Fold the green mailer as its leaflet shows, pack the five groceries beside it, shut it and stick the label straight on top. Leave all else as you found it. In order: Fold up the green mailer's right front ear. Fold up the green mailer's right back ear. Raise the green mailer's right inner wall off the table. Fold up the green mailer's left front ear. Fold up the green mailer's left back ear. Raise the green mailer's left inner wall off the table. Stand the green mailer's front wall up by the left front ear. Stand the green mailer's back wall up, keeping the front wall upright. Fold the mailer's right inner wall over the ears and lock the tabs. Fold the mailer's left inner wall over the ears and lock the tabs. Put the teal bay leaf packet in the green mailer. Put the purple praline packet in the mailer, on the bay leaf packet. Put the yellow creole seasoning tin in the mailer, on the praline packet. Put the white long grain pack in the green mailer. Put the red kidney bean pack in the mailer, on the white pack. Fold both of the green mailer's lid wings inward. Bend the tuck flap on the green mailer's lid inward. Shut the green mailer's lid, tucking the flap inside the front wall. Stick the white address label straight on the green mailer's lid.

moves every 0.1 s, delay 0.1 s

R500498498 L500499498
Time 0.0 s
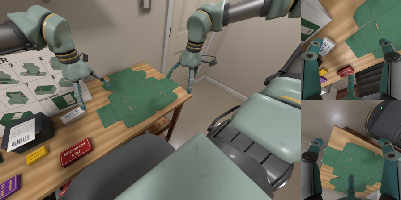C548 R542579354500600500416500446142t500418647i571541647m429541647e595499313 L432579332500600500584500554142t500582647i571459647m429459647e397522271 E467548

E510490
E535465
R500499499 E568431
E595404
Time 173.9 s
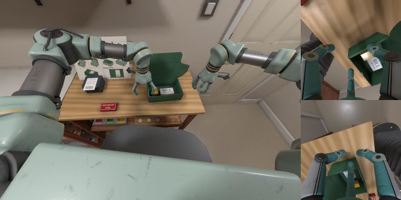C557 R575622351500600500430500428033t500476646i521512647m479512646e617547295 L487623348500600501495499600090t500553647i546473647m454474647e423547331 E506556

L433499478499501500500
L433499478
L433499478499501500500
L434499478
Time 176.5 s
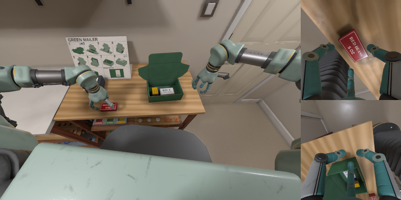C557 R576622351500600500430500428033t500476646i521512647m479512646e617547296 L429638331500600500496500600090t500553647i546473647m454474647e372553297 E506556

L500524499
L500516499
L500508499
hold
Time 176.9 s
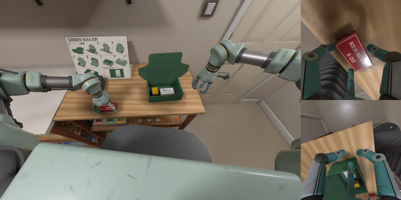C557 R576622351500600500430500428033t500476646i521512647m479512646e617547296 L429647331500600500495500600090t500553647i546473647m454474647e374558298 E506556

hold
hold
Lt500496500i497502500m504502500
Lt500488500i490506500m510506500
Lt500488500m510506500
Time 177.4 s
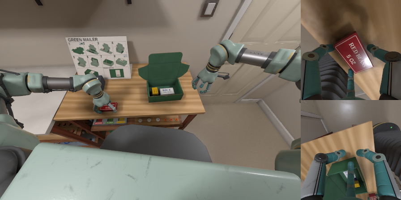C557 R576622351500600500430500428033t500476646i521512647m479512646e617547296 L429648331500600500495500600089t500553647i546473647m454474647e374558298 E506556

Lt500499500i499501500m502501500
Lt500496499i495504499m505504499
Lt500490498i489508498m511508498
L501498499t500486497i485510496m515510496
L501494499i488509497m512509497e503495504
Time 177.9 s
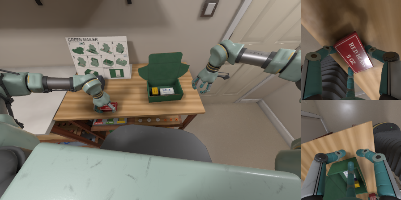C557 R576622351500600500430500428033t500476646i521512647m479512646e617547296 L429648331500600500495500600074t500547647i538477647m462477646e374558298 E506556

L501486499t500481497i489512497m512512497
L500470499t500480496i492512497m509513497
L500459498t500482497i493512498m508513497
L500464498
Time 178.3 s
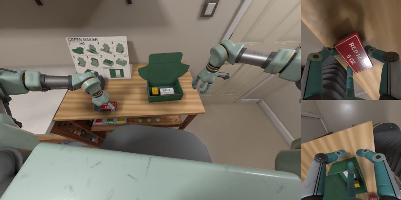C557 R576622351500600500430500428033t500476646i521512647m479512646e617547295 L429644331500600500495500600067t500546647i532478646m468478646e373556298 E506556

Li494513498m507515497
hold
hold
Li495513497m506514497
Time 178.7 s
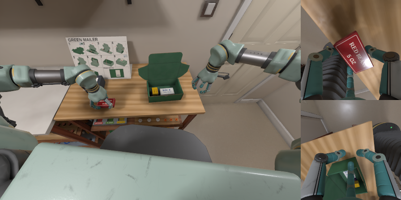C557 R576622351500600500430500428033t500476646i521512647m479512646e617547296 L429635331500600500495500600067t500547647i532479646m467479646e372552297 E506556

L502495499
L506475500i496513498
L513457503i497513498m505514498
L532458509500499500500
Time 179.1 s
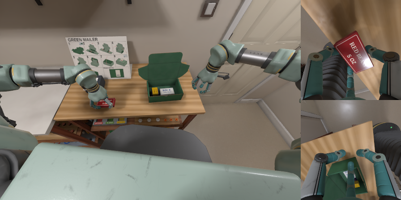C557 R576622351500600500430500428033t500476646i521512647m479512646e617547296 L429634331500600500495500600067t500548647i532479646m467479646e372551296 E506556

L551474514e536487541
L564490519500499500500e550494552
L569496521
L570498520500499500500
